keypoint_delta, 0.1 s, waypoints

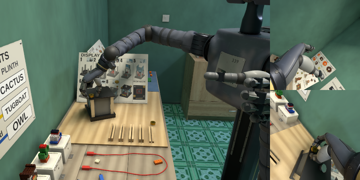R -198 456 972, 0 100 1, -95 1 -31, 31, tips 15 24 124, 24 70 125, 6 70 125, -10 41 66, -22 39 59. L 155 127 336, -98 -14 -12, -15 22 97, 96, tips 15 12 123, 21 -106 124, 4 -106 125, -13 -107 122, -28 -104 102. Base. Camera 608, 1 40 92, 100 -3 0

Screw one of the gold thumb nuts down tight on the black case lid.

R499499501478501519518500477t501500500i500499500m500501500r500500501l500500501 L500501500 B500500500
